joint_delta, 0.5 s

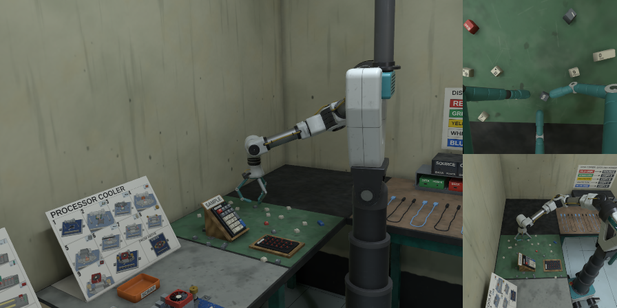R joints 44 53 -65 80 67 -73 64, 554 -448 9, -1 0 -100, 77 -64 -1, 40, tips 0 -26 167, 23 13 167, -22 13 168. Torso joints 505. Base. Camera -156 1266 724, 42 -88 -24, -91 -42 -6

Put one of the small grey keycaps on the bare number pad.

R499496497494498505482499t500500500i500500500m500500500 B500500500
